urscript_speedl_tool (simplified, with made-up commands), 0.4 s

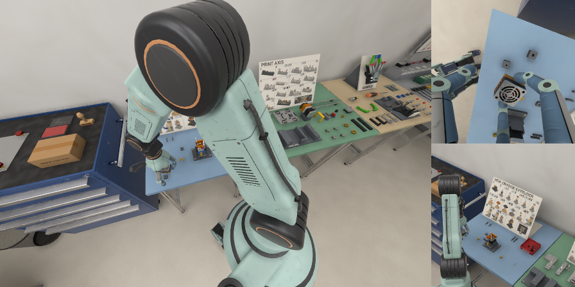R -226 602 275, -1 100 0, -4 0 100, 63, tips 0 -60 147, 26 15 147, -25 14 147. Base. Camera 678, 0 82 58, 100 0 0

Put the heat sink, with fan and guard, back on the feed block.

speedl(in_tool([-0.107, 0.080, -0.141, 0.00, -0.01, -0.19]), a=5)
rq_move(169)
set_thumb([0.000, 0.000, 0.000])
set_index([0.000, 0.000, 0.000])
set_middle([0.000, 0.000, 0.000])
set_base([0.000, 0.000, 0.000])
